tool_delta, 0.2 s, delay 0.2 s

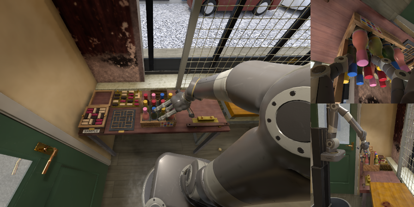R 114 608 414, -25 93 27, -87 -10 -48, 41, tips 0 -33 176, 30 117 163, 0 31 178, -30 120 162. Base. Camera 1664, 0 80 60, 100 0 0

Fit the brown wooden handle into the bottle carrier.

R482504453500500501497t500502500i500507494m500498500r500506495 B500500500
